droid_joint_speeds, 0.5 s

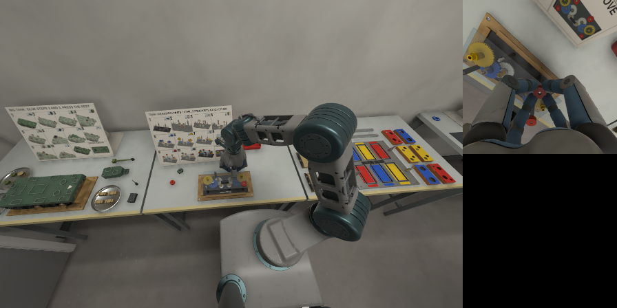R joints 72 -118 28 103 0 49 137, 386 123 95, 0 0 -100, -2 -100 0, 19, tips 0 -19 157, 18 0 157, 0 20 157, -20 0 157. Torso joints 572. Base. Camera 12 158 754, 58 -4 -82, -7 -100 0

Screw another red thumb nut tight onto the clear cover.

[0.13, -0.10, 0.06, -0.10, -0.01, 0.04, 0.91, 0.82, 0.000, -0.020, 0.005, 0.028, 0.000, 0.009, 0.000, 0.026, 0.009, -0.026, 0.000, 0.007, 0.000, 0.000, 0.000, 0.000]
